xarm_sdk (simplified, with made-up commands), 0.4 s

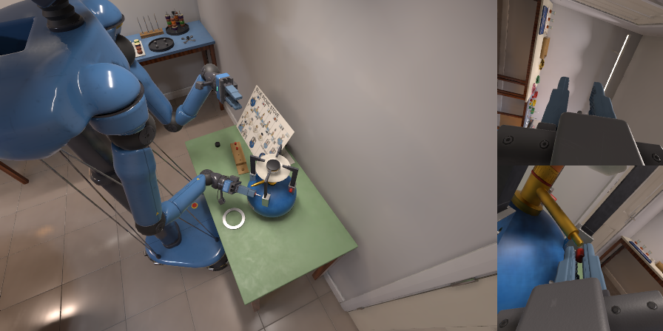R 376 -272 183, 69 -72 -1, -46 -45 77, 11. L 406 -98 533, 13 -99 2, 12 4 99, 29. Base. Camera 196 -726 1046, 21 56 -80, 91 -40 -4
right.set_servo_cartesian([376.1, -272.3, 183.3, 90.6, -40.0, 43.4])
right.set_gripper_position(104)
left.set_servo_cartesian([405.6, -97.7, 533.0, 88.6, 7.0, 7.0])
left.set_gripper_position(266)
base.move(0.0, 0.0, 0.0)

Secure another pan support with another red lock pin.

right.set_servo_cartesian([379.6, -276.6, 183.1, 90.3, -39.9, 43.7])
right.set_gripper_position(2)
left.set_servo_cartesian([405.9, -97.4, 532.9, 88.6, 7.0, 7.0])
